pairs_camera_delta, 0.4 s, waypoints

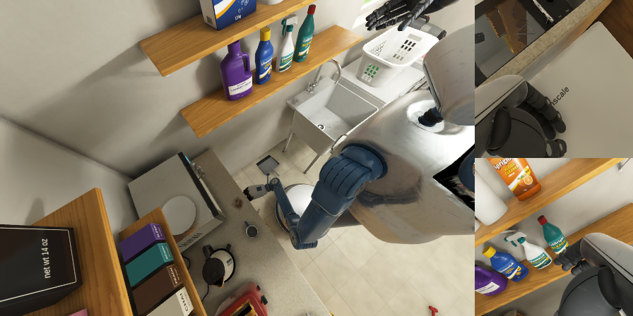R 578 -530 615, -76 51 40, -16 -74 66, 136, tips 21 -16 175, 30 149 177, 6 149 178, -18 150 173, -40 147 146. L 79 316 1333, -44 57 69, 87 9 48, 9, tips 21 -51 177, 34 -81 178, 9 -81 178, -14 -57 94, -31 -55 85. Camera 2054, -10 -44 -89

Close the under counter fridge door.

R: position x=+0 y=+0 z=+0 rotation rx=+0.1 ry=+0.0 rz=+0.0 thumb thumb_x=+0 thumb_y=+0 thumb_z=+0 index index_x=+0 index_y=+0 index_z=+0 middle middle_x=+0 middle_y=+0 middle_z=+0 ring ring_x=+0 ring_y=+0 ring_z=+0 little little_x=+0 little_y=+0 little_z=+0 | L: position x=-1 y=+5 z=+0 rotation rx=+0.2 ry=-0.3 rz=+0.1 grip=-1 thumb thumb_x=+0 thumb_y=+0 thumb_z=+0 middle middle_x=+0 middle_y=-1 middle_z=+0 ring ring_x=+0 ring_y=+0 ring_z=-1 little little_x=+0 little_y=+0 little_z=+0
